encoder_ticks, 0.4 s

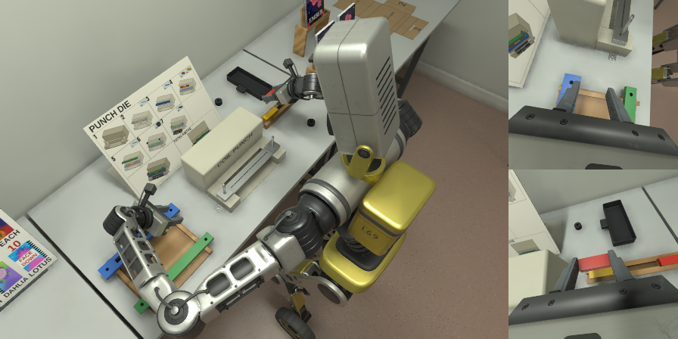R joints 33 42 -32 130 -155 90 45, 489 -200 966, 76 4 -64, 5 -100 0, 53. L joints 56 79 -60 93 -58 78 -81, 406 343 917, 3 -62 -79, -100 -5 0, 49. Torso joints 383. Base. Camera -95 520 1863, 38 -41 -83, -74 -68 0
2426,2523,1689,3529,281,3067,2560,53,2681,2950,1360,3101,1383,2935,1129,49,383,0,0,2048

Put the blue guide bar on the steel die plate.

2426,2523,1689,3530,280,3067,2560,43,2752,2848,1325,2747,1400,3095,923,52,383,0,0,2048
